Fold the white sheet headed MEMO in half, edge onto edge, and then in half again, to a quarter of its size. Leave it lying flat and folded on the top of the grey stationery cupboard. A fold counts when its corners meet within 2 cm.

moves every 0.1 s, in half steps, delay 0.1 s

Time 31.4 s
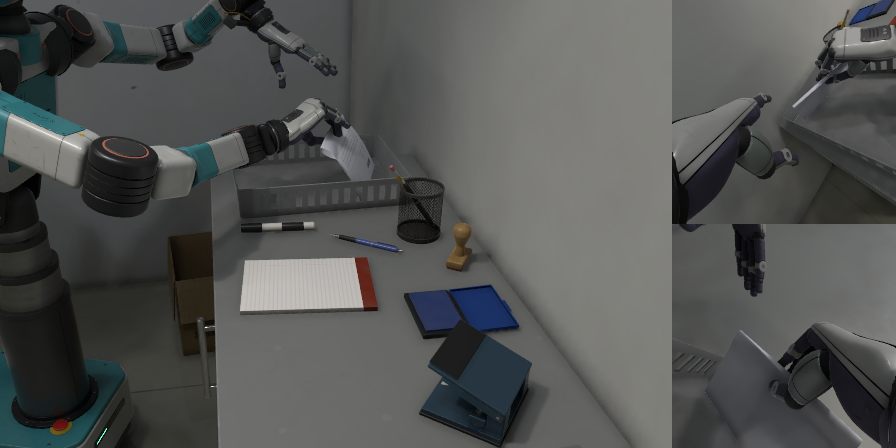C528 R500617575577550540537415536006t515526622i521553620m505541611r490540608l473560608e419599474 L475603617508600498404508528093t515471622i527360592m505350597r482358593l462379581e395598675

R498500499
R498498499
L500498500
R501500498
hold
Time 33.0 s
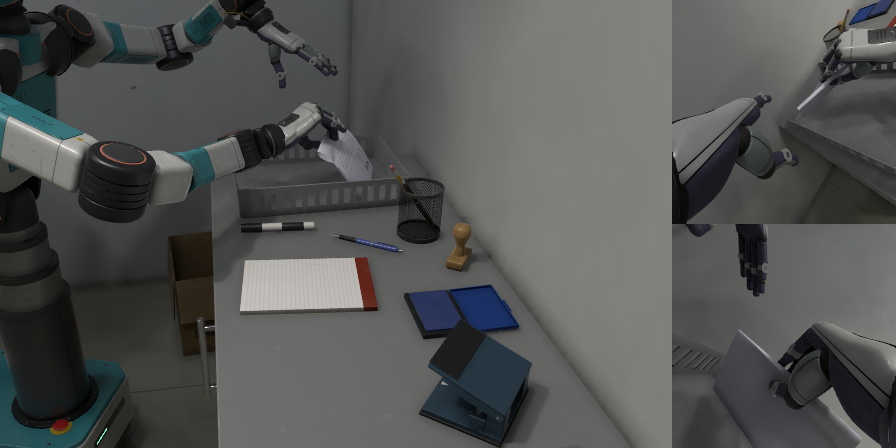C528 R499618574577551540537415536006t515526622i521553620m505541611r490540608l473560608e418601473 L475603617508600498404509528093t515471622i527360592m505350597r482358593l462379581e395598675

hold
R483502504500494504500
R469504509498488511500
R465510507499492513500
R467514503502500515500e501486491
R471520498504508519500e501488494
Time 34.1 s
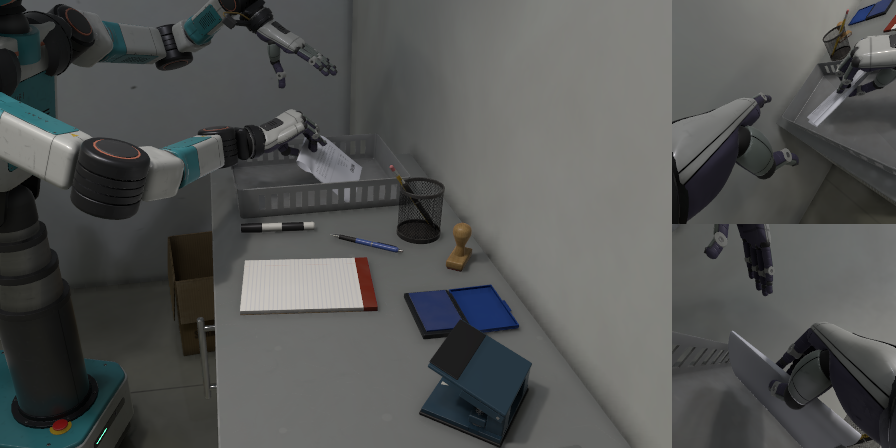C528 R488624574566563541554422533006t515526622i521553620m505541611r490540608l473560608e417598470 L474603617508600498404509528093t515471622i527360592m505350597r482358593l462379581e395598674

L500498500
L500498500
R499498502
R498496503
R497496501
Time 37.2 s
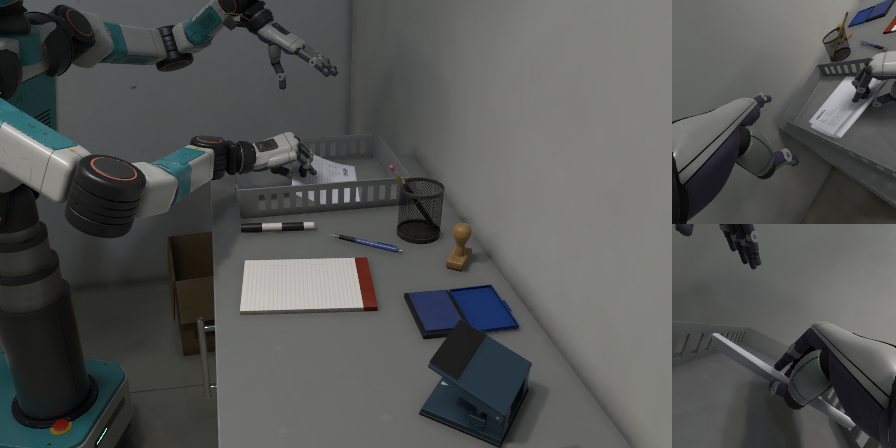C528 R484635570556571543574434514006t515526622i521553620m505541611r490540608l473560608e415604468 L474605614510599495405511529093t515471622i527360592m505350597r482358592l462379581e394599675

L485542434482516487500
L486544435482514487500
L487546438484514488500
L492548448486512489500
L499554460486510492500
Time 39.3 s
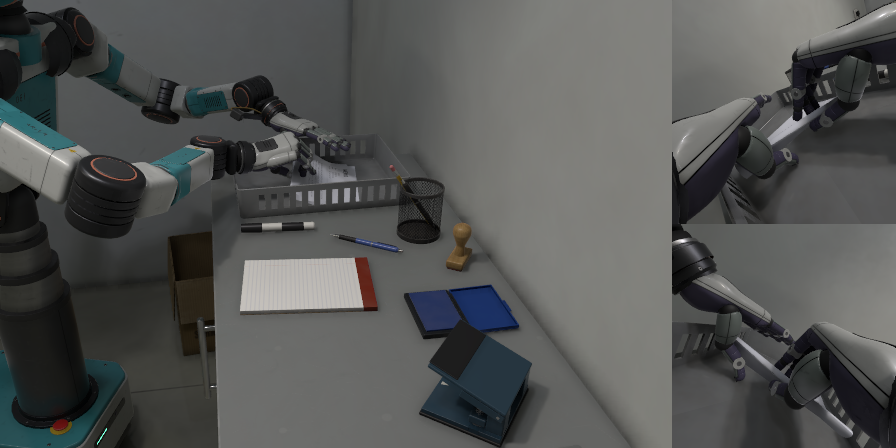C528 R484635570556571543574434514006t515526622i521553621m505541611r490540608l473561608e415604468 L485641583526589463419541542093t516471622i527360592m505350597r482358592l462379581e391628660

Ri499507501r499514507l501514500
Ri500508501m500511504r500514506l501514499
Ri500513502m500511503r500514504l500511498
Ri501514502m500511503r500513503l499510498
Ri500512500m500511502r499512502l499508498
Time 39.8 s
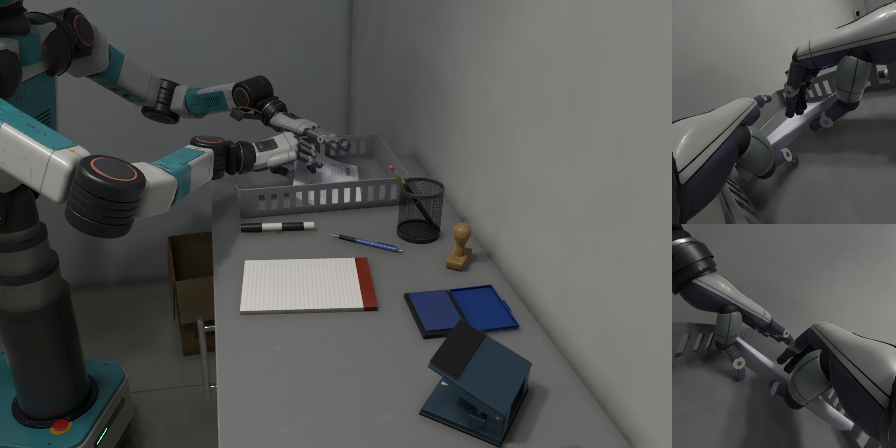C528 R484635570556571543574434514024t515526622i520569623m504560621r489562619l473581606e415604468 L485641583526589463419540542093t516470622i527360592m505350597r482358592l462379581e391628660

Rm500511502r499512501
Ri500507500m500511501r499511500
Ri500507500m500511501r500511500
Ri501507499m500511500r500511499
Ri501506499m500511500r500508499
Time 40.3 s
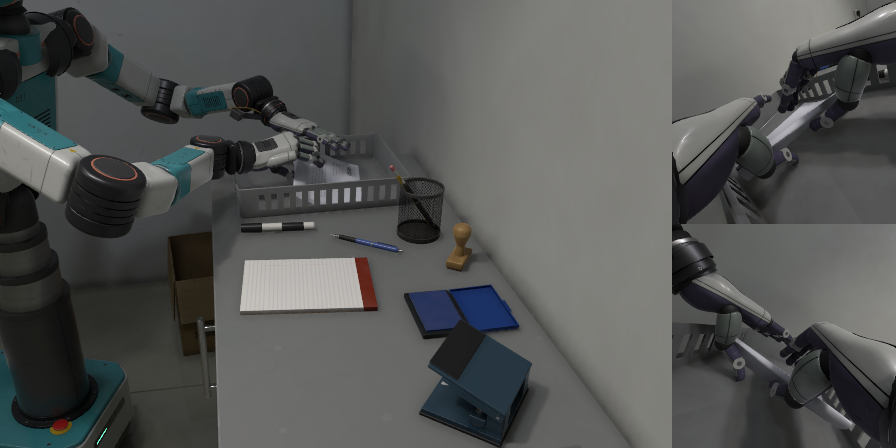C528 R483635571556571543574434514039t515526622i521583624m504577623r488580620l472587605e415604468 L485641583526589463419540542093t516470622i527360592m505350597r482358592l462379581e390628660

hold
hold
hold
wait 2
R501500498
hold
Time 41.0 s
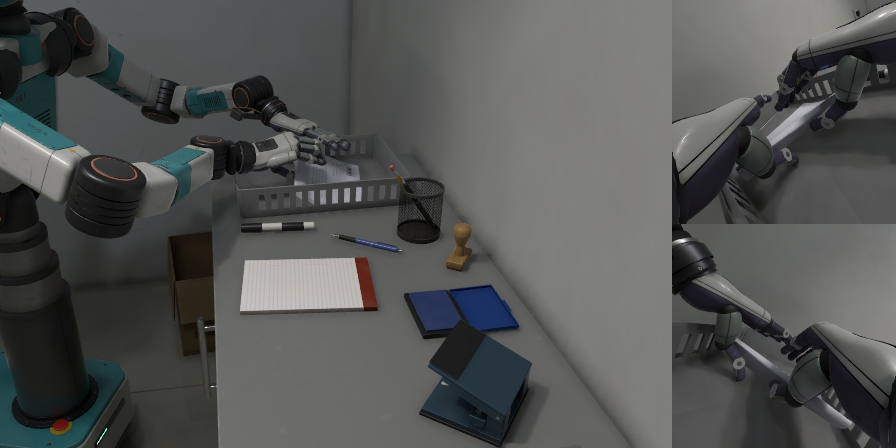C528 R484635570556571543574434514046t515526622i521587623m504586623r488586619l472587605e415604468 L485641583526589463419540542093t516470622i527360592m505350597r482358592l462379581e391628660

hold
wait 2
R497510501493502507500
R494520501489502514500
R488512500487496518500
R482500496487488520500
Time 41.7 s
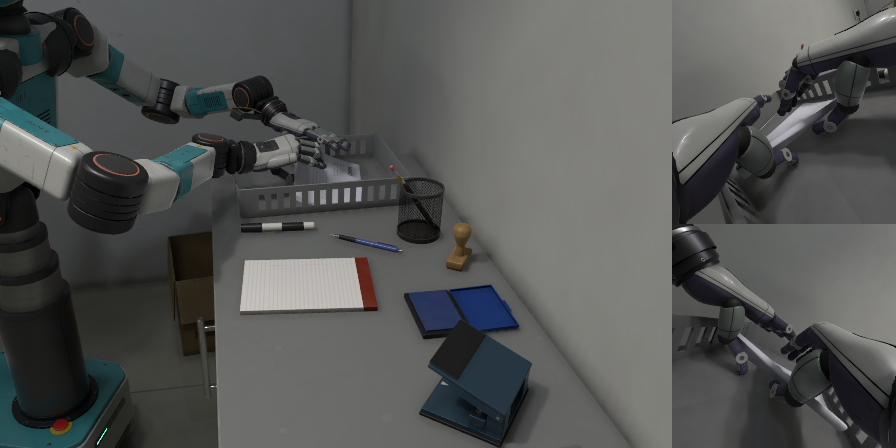C528 R483638570552576539577439516046t515526622i521587623m504586623r488586619l472587605e416603469 L485641583526589463419541542093t516470622i527360592m505350597r482358592l462379581e391628660

R476490492488482523500
R476488492487480525500e511420486
R478484493485480524500e511408493
R478482493484480525500
R482482491483482527500
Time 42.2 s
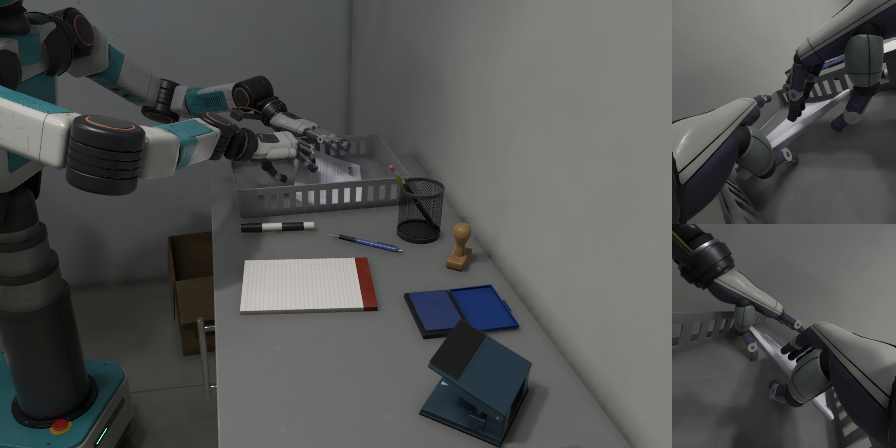C528 R477637568529589535584459535046t515526622i521587623m504586623r488586619l472587605e418584466 L485641583526589463419540542093t516470622i527360592m505350597r482358592l462379581e391628660

R483482489481484526500
R483482489482484524500
R482482487482484524500
R482482487481486526500
R482482487480488525500e493428538
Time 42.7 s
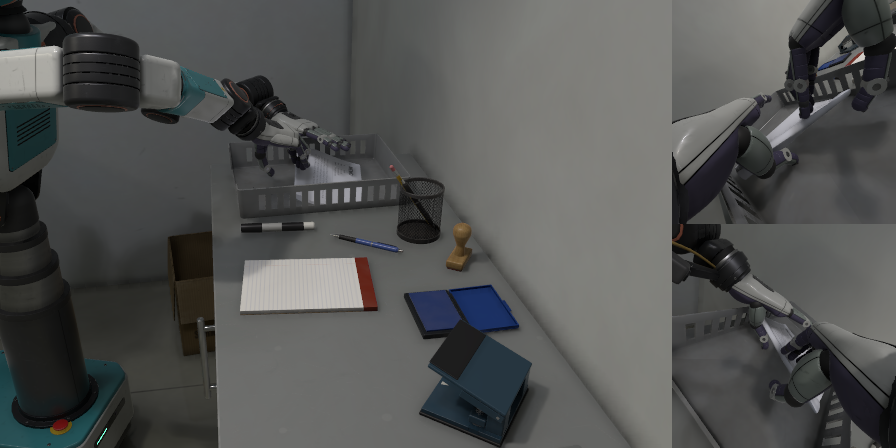C528 R471633565502597522583486554046t515526622i521587623m504586623r488586619l472587605e419557472 L485641583526589463419540542093t516470622i527360592m505350597r482358592l462379581e391628660

R481484486480490525500e498476518
R477488483480490528500e501498506
R475486484480490528500
R472488485479492527500
R473490483479492527500
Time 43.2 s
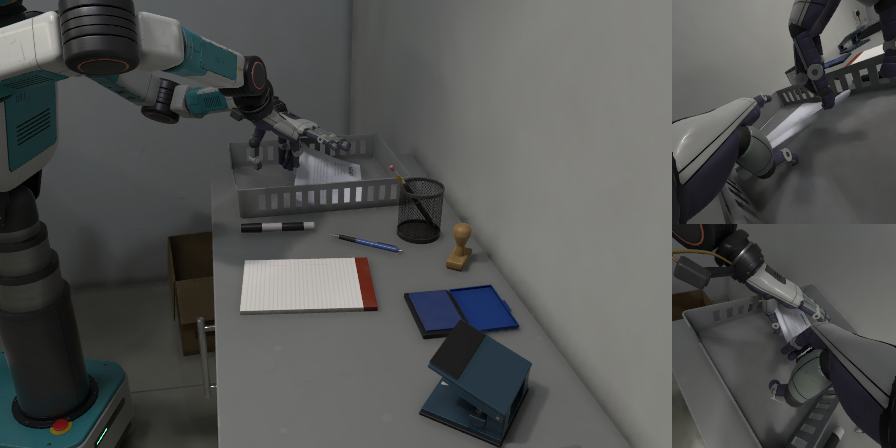C528 R465628560477597503577517561046t515526622i521587623m504587623r488586619l472587605e419548477 L485641583526589463419541542093t515470622i527360592m505350597r482358592l462379581e391628660

R475490484480492525500
R483492489488496516500
hold
hold
hold
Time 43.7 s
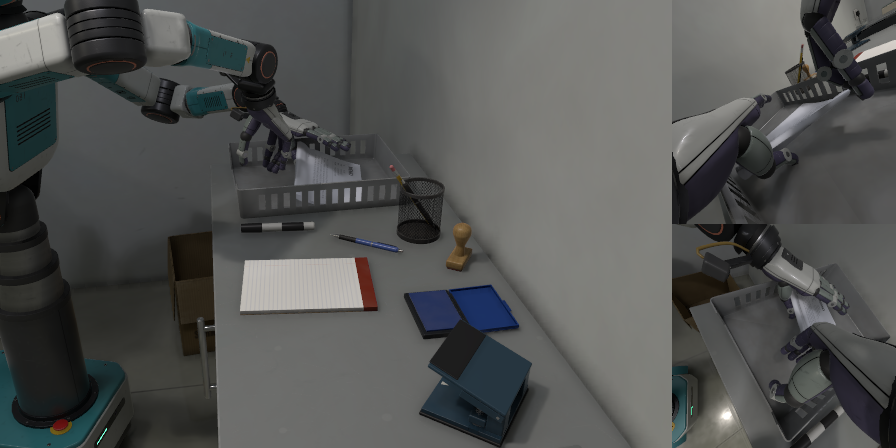C528 R459626556461591489570538561046t515526622i521587623m504587623r488586619l472587605e420548480 L485641583526589463419540542093t516470622i527360592m505350597r482358592l462379581e391628660

hold
R500500500
R501500498t500501499
Rt509506500i500507499m500502500r500501500
Rt534520496i501520495m500512500r499508500l499502499
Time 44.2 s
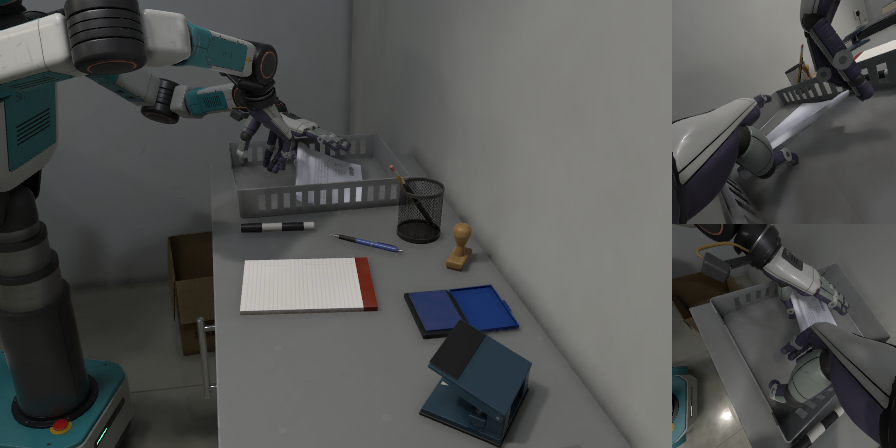C528 R459626557461591489570538561046t515526622i521587623m504587623r488586619l472587605e420548480 L485641583526589463419540542093t516470622i527360592m505350597r482358592l462379581e391628659

Rt549538483i504540481m500533495r498519497l496510496
Rt541553467i505543473m500552482r497536488l492521488
Rt511558457i504529478m500543481r496545475l491525483 L496500502
Rt493542466m500525484l492520483
Rt486523482m500510491r498517486 L499498502
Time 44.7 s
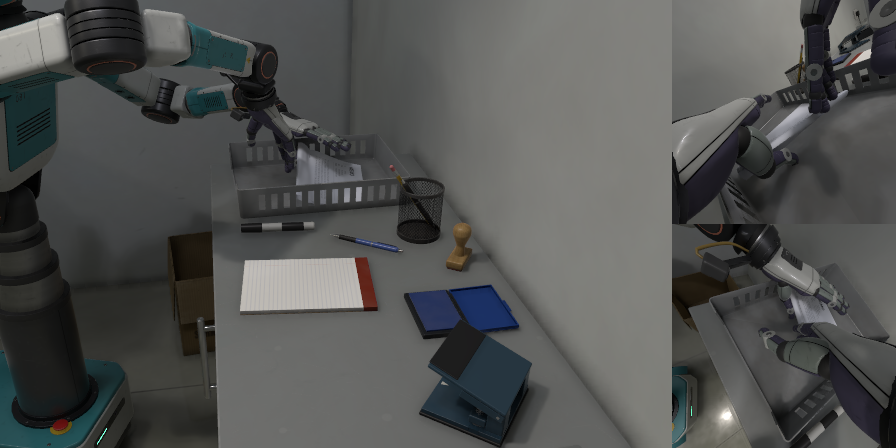C528 R459626556461591489570538561040t570581592i526635599m504636610r485623608l465607594e420548480 L485641582526589463419541542093t516470622i527360592m505350597r482358592l462379581e391628659

Rt492508495i500503496m500508492r499506494l498505494
Rt495503499l499503496
Rt497501501
R500500500t498501500 L500500500501498498500
R503504499m500501499 L501498503504490493500
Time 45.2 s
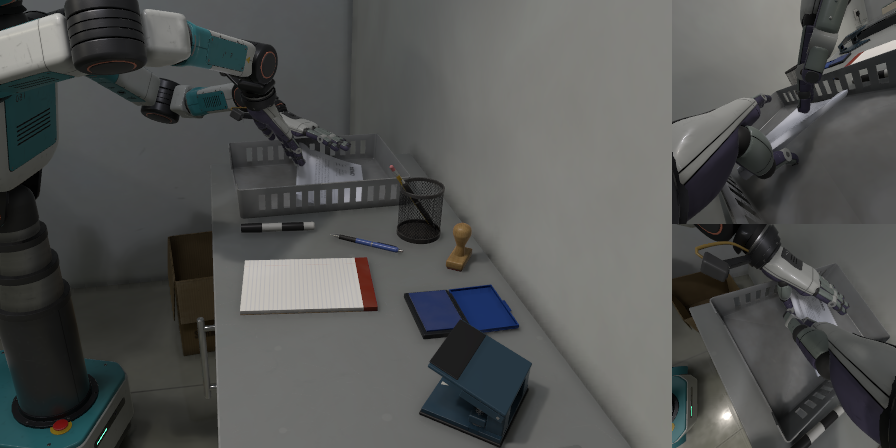C528 R459626557461591489570537561026t556604574i527640592m504650597r483641593l460619582e420548480 L485641583526589463419541542093t516470622i527360592m505350597r482358592l462379581e391628660

R504510498m501500500 L501496506508478486500
R504514498t501499500 L501496506511474483500
R503514499 L503496507512472481500
R503514499t500499500 L503496507512472481500
R504514498t500501500 L501496506510474485500
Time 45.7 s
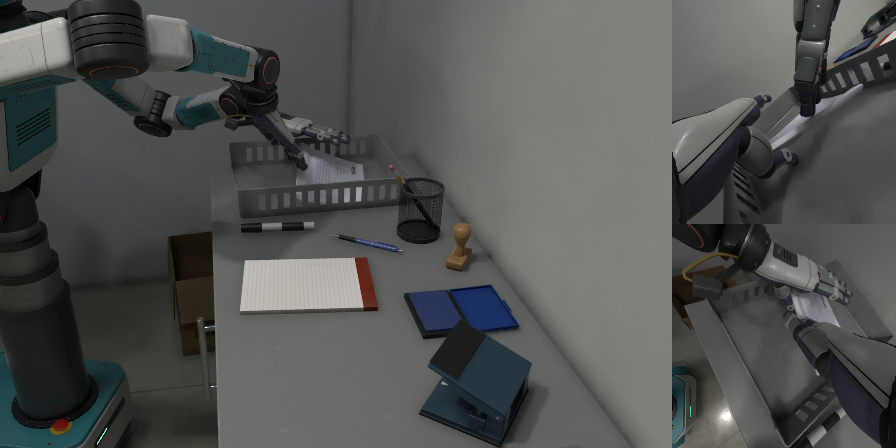C528 R460629556461591489570538561026t556604574i527640592m505650597r483641593l460620581e421550480 L486640584542588476418548530093t516470622i527360592m505350597r482358592l462379581e386636654

R501516498 L500498500506484490500
R497522501e502506504 L501500494
R496524502e503504507 L501502491
R497524501 L501502491
R497526501 L499502490
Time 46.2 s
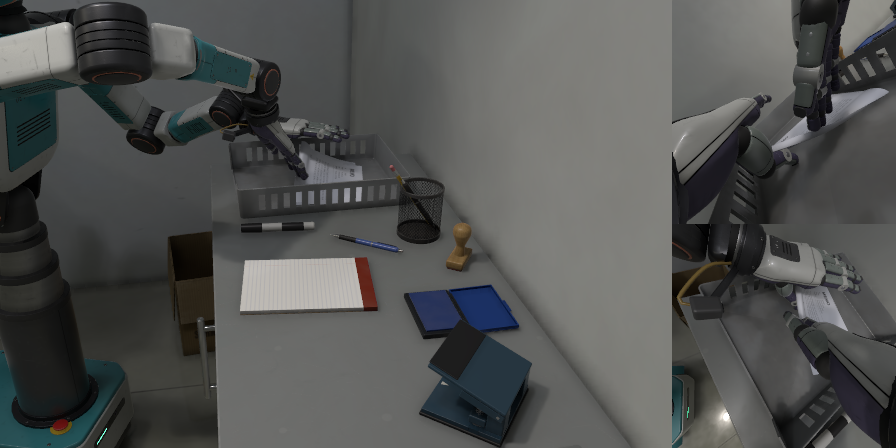C528 R460634556461591489570537561026t556604574i527640592m505650597r483641593l460620581e422553481 L487640585551585486418553522093t515471622i527360592m505350597r482358592l462379581e384643646

R494524501e506522499 L499502490
R497512501e503518495
R500504500500502500500 L499500497
Rm499499500 L499500502
hold
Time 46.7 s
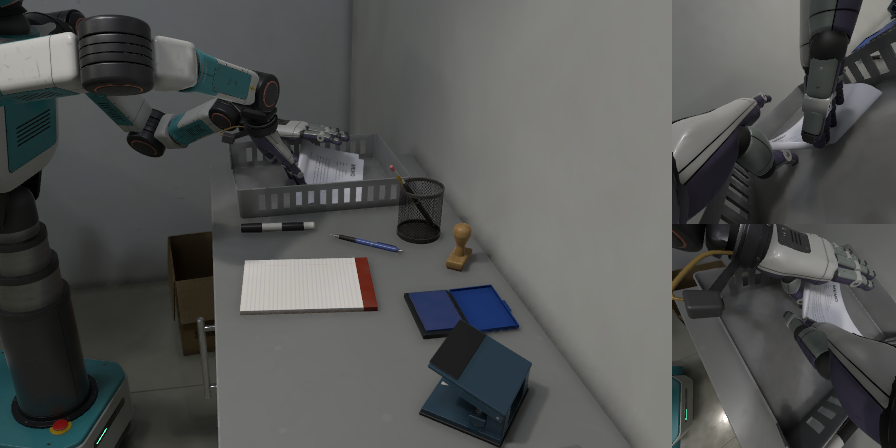C528 R460639556461591489570537561026t556604574i527640592m505650596r483641593l460620581e422556480 L487640582551585486418553522093t515470622i527360592m505350597r482358592l462379581e385644645

hold
R499500502
hold
R498500499m499499501
Rm500499502 Li499503505m500503504r500503503l501502502
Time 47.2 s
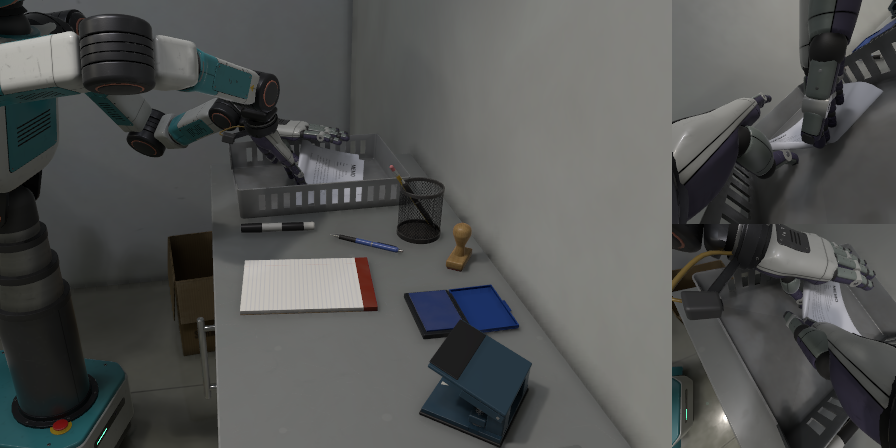C528 R460639556461591489570537560025t556604574i527640592m504650596r483641593l460620581e422556481 L487640583551585486418553522093t516470622i527360592m505350597r482358592l462379581e385644645

Li498504505m499512512r502511512l505507508
Li497504505m499512512r503511511l505504506
Li497505506m499513512r503512511l503503504
Li499512510m499514510r500513510l498504504
Rm499500501 Li501510509m498515509r498514509l495512509
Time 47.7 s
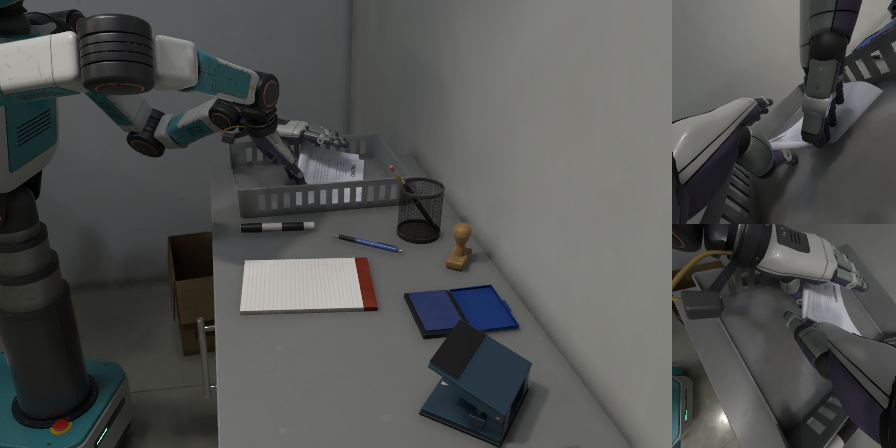C528 R460639556461591489571537560026t556604574i527640592m504650597r483641593l460620581e422556481 L487640583551585486418553522091t516470622i524365599m504362610r485370605l466384587e385644645

Li501510508m499515509r498514508l495512509
R500500500 Li501508505m500516507r499515507l498511508
Li500511507m500516506r501515506l500508505
Rm500499501 Li499510505m500516505r501516505l503509505
Li499508505m500517504r502516504l504511505
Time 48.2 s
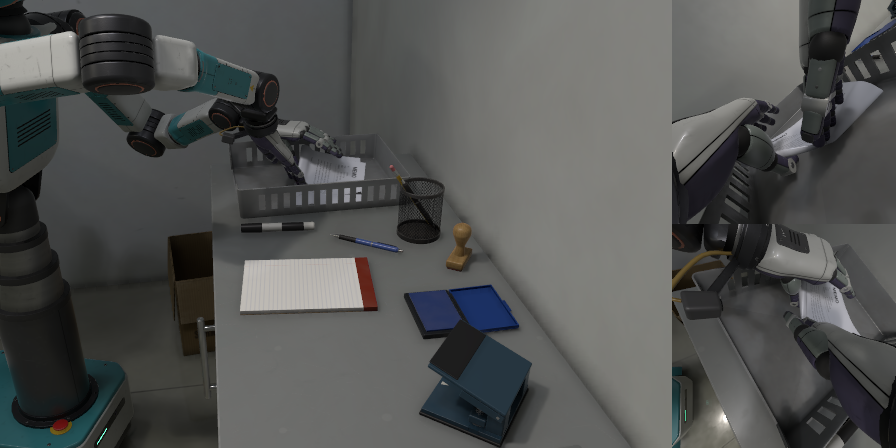C528 R460639556461591489571537560026t556604574i527640592m504650597r483641593l460620581e422556481 L487640583551585486418553522071t515470623i525381611m503387623r484393618l461399599e384644645

Rm500500499 L500498500i499509505m501517503r501516503
Rm500499500 Li499508504m501517502r502516502l503508503
L500498500i499513505m501517501r501516501l502507503
L501498498i499515504m500517499r502516499l502507502
Rm500499502 Li499515504m500514499r501512499l503509502
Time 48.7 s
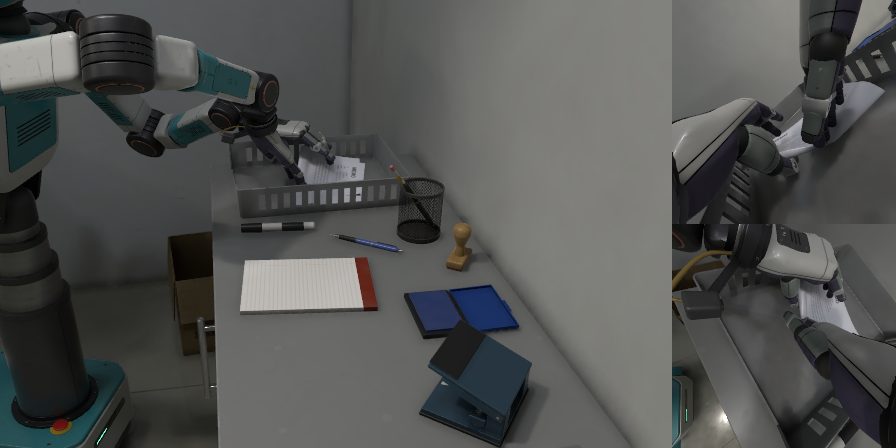C528 R460639556461591489570537560026t556604574i527640592m504650596r483641593l460620581e422556481 L487640583551585486418553522050t515470622i523396619m503414628r486418623l466413605e384644645

L501500498i499513503m500510498r501508498l504511502
Li499511502m501507498r500506498
Li499514501m500505498r500505498l503508501
R499500502500498500500 L496500502i499515500m500505497l503508500
Li499515500m500504498
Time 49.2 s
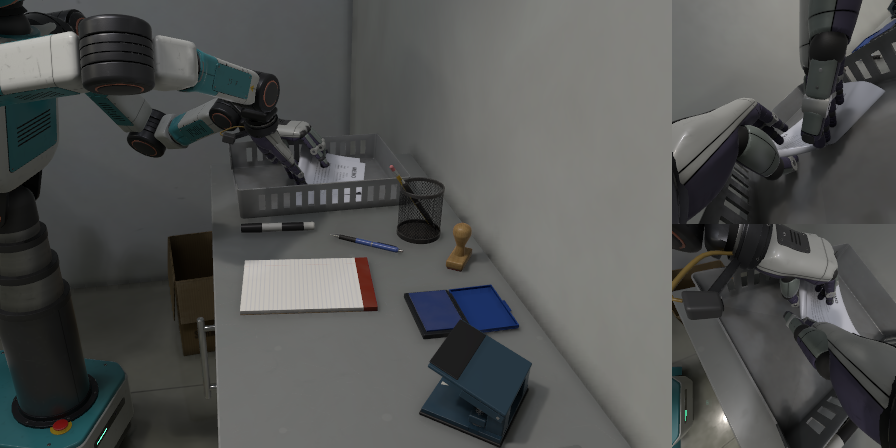C528 R460639556461591489571537560025t556604574i527640592m505649597r483641593l460620581e422556480 L487640582551585486418553523031t515470622i522418624m504430626r487433620l471426608e385644645

Li500511499m500503498
L500498500
Rm499500500 Li500498500m500496499r500496500l500497500
Li499484501m501491500r501489500l501488499
L500500500m501485503r501484502l502486498
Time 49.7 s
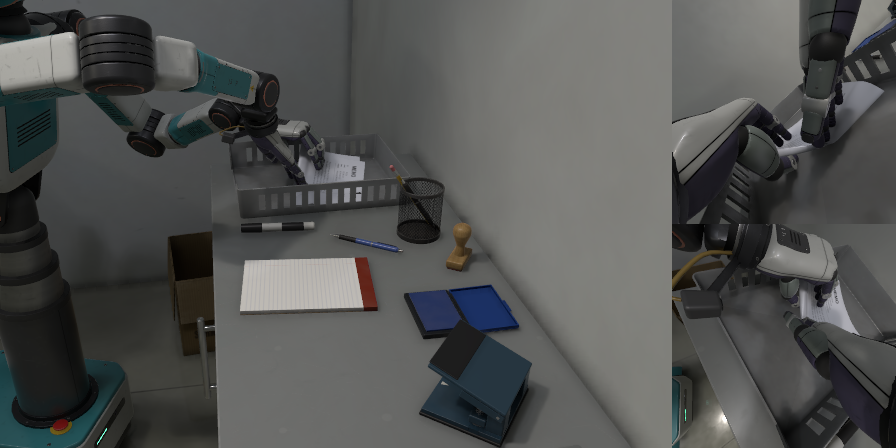C528 R460639556461592489570537561025t556604574i527640592m504649597r483641593l460620581e422556480 L487640583551585486418553522021t516470622i521433623m504434623r487434619l473432607e384644645

Li500486500m500484503r501484501l502486498
Li501491499m500484501r499484500l499487497
Li502493499m500483500r498484499l496490497
Rm501500500 Li502493499m500483499r498484498l497494498
Li501493499m500484498r498484497l498495498
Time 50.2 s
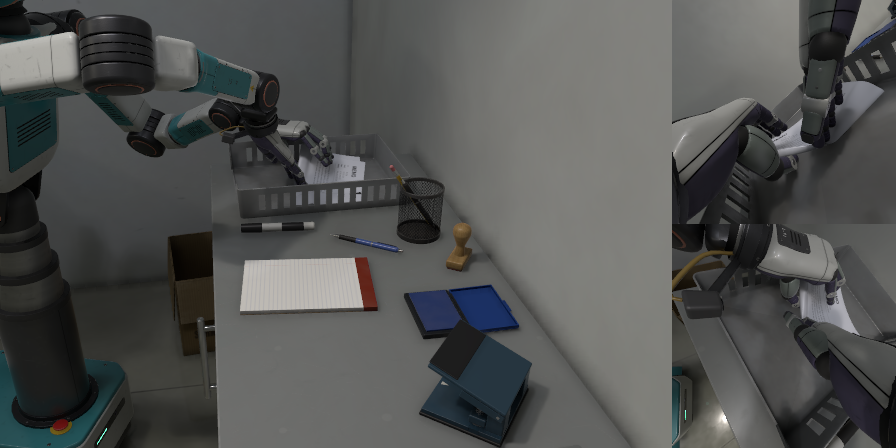C528 R460639556461592489570537561025t556604574i527640592m504649597r483641593l460620581e422556481 L487640583551585486418553522044t516470622i522413623m504410625r487409620l473411604e384644645

Li501493499m500484497r499485495l498495498
Li500494499m500484496r499485494l498493497
R498500499 Li500494498m500484494r499485493l498493497
R500498500 Li500494498m500484493r499486492
Li501494498m500485492r499486491l499495497
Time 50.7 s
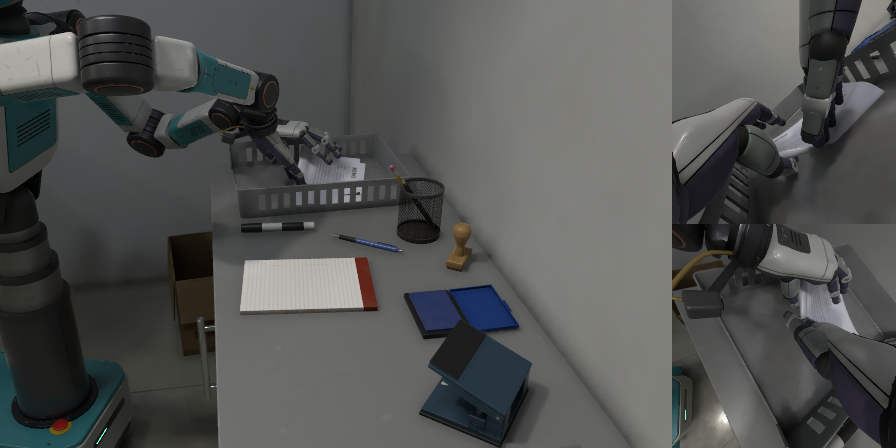C528 R460639556461591489570537561026t556604574i527640592m505650597r483641593l460620581e422556480 L487640583551585486418553522062t515471622i523403621m504384621r485384613l469402600e384644645

Li501494498m500485492r499487490l499496497
R499500502 L498498499i501494497m500486490r499487489l499496497
L500486493498508499500i500494497m500487489r499488489l499496497
R498500499 L500472486499518497500i500494497m500488488r499492492l499496497
L502466482499522494500i500494497m500492493r499496495l499496497
